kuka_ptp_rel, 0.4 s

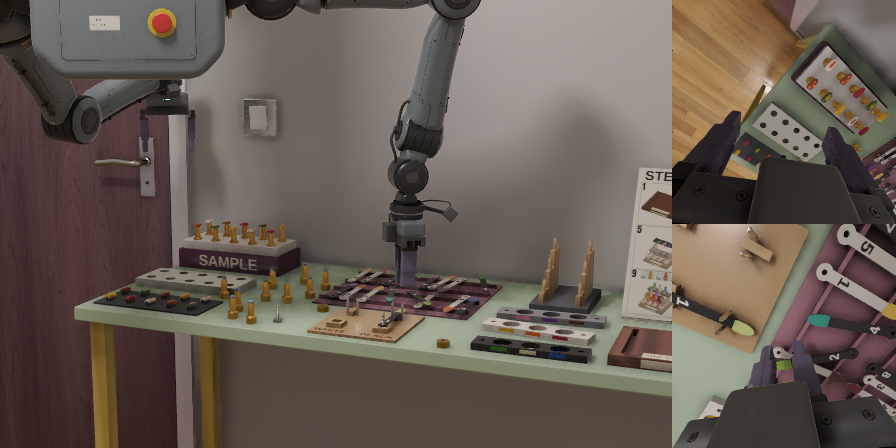R joints 9 95 -89 111 -11 -15 -4, 85 -514 65, -1 1 -100, 99 13 -1, 22. L joints 34 -16 -30 76 12 -114 22, 533 -44 283, 0 0 -100, 0 -100 0, 94. Torso joints 669. Base. Camera -1977 -113 582, 97 -12 -19, -13 -99 0

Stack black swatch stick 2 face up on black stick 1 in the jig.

R: PTP_REL {A1 1.17, A2 -1.37, A3 6.49, A4 -3.34, A5 -8.74, A6 1.57, A7 -45.55}
